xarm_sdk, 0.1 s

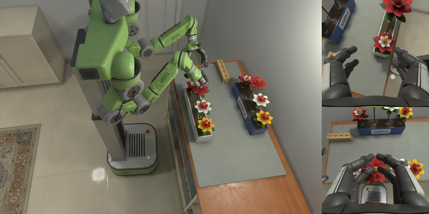R 493 -10 327, 62 5 -78, 8 -100 0, 4, tips 18 -10 146, 18 10 147, -18 12 146, -18 -10 147. L 488 183 271, 21 -59 -78, -94 -34 0, 86, tips 18 51 147, 18 -51 147, -18 -51 147, -18 51 147. Base. Camera 179 -794 1314, 5 53 -85, 100 -6 2
right.set_servo_cartesian([493.0, -10.2, 326.7, -179.8, -38.5, 4.5])
right.set_gripper_position(26)
right.move_thumb(18.4, -10.1, 146.4)
right.move_index(18.4, 9.7, 146.6)
right.move_middle(-18.4, 12.2, 146.3)
right.move_ring(-18.4, -10.3, 146.6)
left.set_servo_cartesian([488.2, 182.5, 271.2, 179.7, -38.6, -69.8])
left.set_gripper_position(578)
left.move_thumb(18.3, 50.9, 146.8)
left.move_index(18.4, -50.8, 146.6)
left.move_middle(-18.4, -51.0, 146.6)
left.move_ring(-18.4, 50.7, 146.8)
base.move(0.0, 0.0, 0.0)

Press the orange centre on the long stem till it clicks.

right.set_servo_cartesian([492.9, -9.7, 323.1, -179.8, -38.5, 4.5])
right.set_gripper_position(0)
right.move_thumb(18.4, -6.2, 146.4)
right.move_index(18.4, 4.7, 146.6)
right.move_middle(-18.4, 8.2, 146.3)
right.move_ring(-18.4, -5.3, 146.6)
left.set_servo_cartesian([488.1, 182.5, 271.3, 179.7, -38.6, -69.8])
left.set_gripper_position(580)
left.move_thumb(18.3, 51.0, 146.8)
left.move_index(18.4, -51.1, 146.5)
left.move_middle(-18.4, -51.3, 146.6)
left.move_ring(-18.4, 51.0, 146.8)
base.move(0.0, 0.1, 0.0)
